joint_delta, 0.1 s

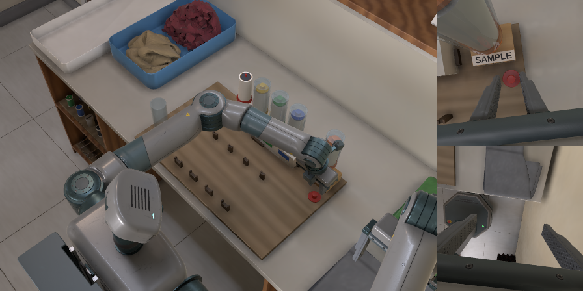R joints 5 134 23 92 -42 109 -162, 379 -469 477, 0 0 -100, 0 -100 0, 128. L joints 95 1 -91 77 -100 86 -104, 684 -102 83, 26 1 -96, 0 -100 0, 37. Torso joints 582. Base. Camera -145 -535 1461, 41 45 -80, 74 -67 0

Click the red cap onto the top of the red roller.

L495500497500496496501500 B500500500
